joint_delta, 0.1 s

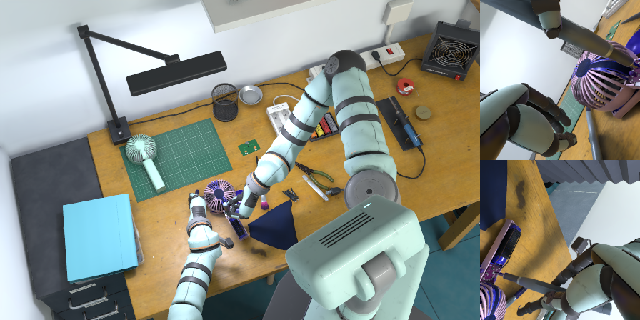R joints 80 80 -123 126 -41 -12 46, 376 -231 121, 71 8 -70, -32 92 -23, 1, tips 13 30 104, 13 50 106, 6 38 53. L joints 62 -2 -86 56 -4 -29 76, 478 -217 54, 42 -23 -88, -43 81 -41, 9, tips 12 -29 104, 17 -50 105, 4 -50 105. Torso joints 300. Camera 103 288 1460, 20 -43 -88, -91 -42 0

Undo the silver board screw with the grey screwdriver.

R427522619457404683450499t503514495i503485494m500500501 L501499500498501501500499t500500500i501500501m500500500
